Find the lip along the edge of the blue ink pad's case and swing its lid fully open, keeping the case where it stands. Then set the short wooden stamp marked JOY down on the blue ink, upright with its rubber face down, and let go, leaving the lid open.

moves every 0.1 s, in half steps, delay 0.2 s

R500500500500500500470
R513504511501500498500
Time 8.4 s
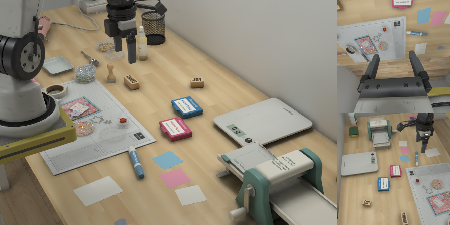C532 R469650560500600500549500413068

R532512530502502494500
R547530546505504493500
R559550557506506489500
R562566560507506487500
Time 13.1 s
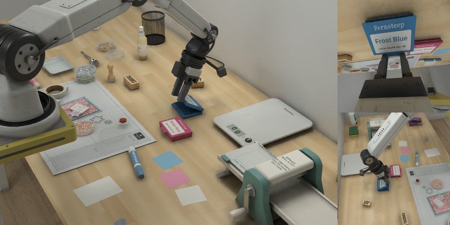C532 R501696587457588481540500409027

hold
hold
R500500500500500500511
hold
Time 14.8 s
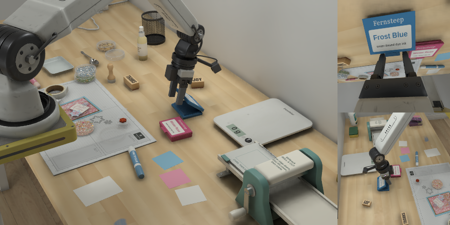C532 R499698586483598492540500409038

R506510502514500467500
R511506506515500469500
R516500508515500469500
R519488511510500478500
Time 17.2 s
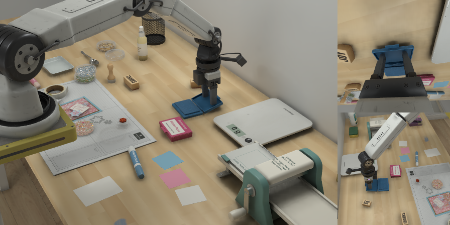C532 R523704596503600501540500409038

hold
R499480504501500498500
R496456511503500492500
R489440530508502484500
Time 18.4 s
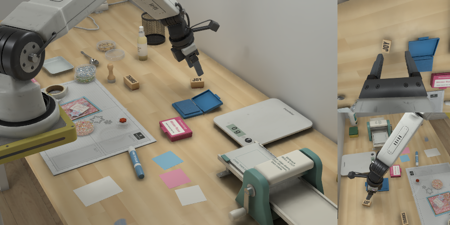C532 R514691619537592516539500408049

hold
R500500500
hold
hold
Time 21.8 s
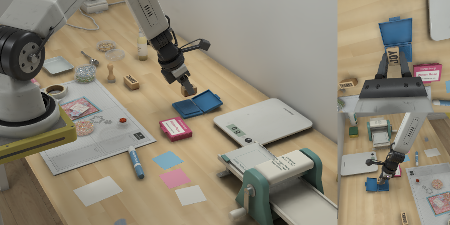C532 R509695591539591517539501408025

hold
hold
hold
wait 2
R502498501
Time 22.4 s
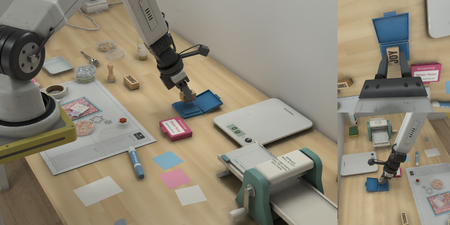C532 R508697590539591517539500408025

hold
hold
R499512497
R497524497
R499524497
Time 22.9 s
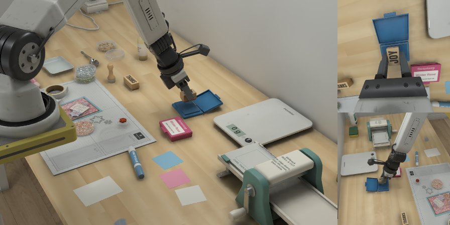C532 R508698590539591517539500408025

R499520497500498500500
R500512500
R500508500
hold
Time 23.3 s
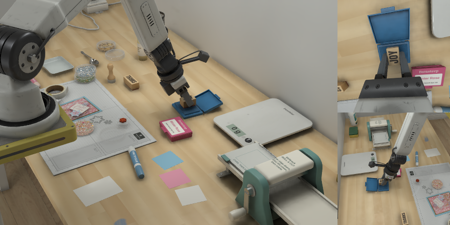C532 R508702589539591517540500408025

hold
R500500500
hold
hold
hold
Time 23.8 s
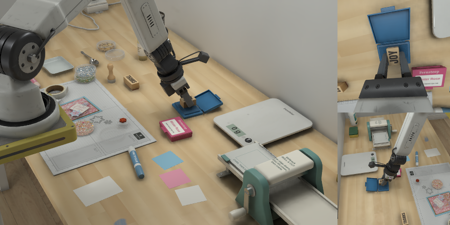C532 R508702590539591517540500408025

R500500500500500500521
hold
hold
hold
hold
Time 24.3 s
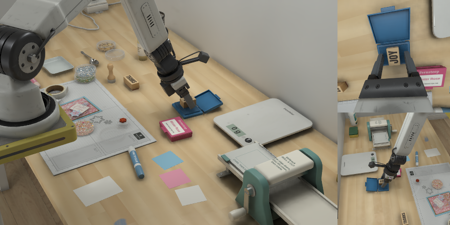C532 R508702590539591517540500408046

R496488499
R493472495
R486450491
R480430485
R474420478
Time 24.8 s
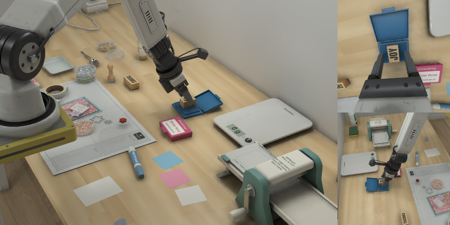C532 R507698589539591517540500408046

R471422473
R475436474
R482452479
R492472487
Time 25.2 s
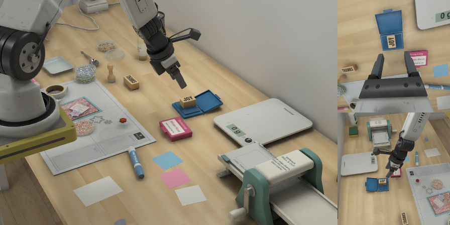C532 R501680583539591517540501408046

R498490495
hold
hold
R500500500
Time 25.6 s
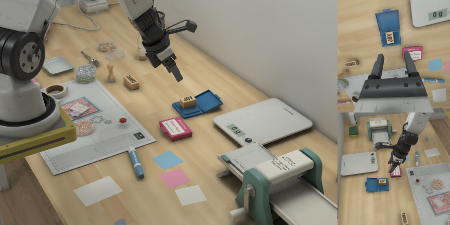C532 R500676582539591517540500408046

hold
hold
hold
hold
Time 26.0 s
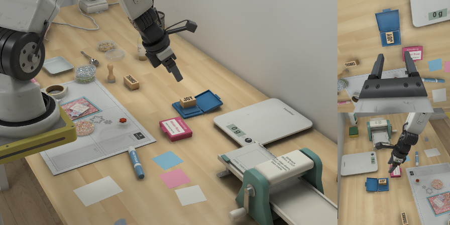C532 R500676582539591517540500408046

hold
hold
hold
hold
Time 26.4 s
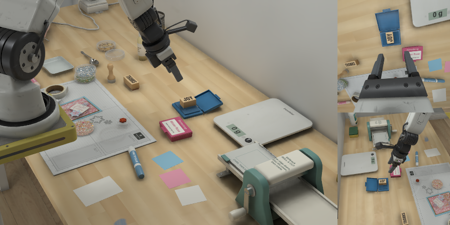C532 R500676582539591517540500408046

done
